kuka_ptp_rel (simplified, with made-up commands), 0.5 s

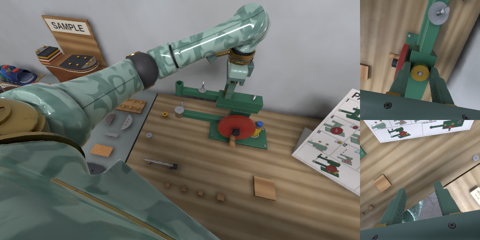R joints 87 71 -65 119 129 -121 89, 428 -336 323, 20 1 -98, 0 -100 -1, 49. L joints 74 22 -56 80 120 -143 -141, 544 151 237, 0 1 -100, 90 43 1, 33. Torso joints 372. Base. Head 36 52. Camera 115 45 601, 50 36 -79, 59 -81 0

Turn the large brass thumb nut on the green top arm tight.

R: PTP_REL {A1 0.06, A2 -0.05, A3 -0.03, A4 0.03, A5 0.04, A6 -0.06, A7 0.11}
L: PTP_REL {A1 3.26, A2 1.94, A3 -5.78, A4 -0.10, A5 -0.44, A6 7.31, A7 24.94}
L: GRIP(38.5)
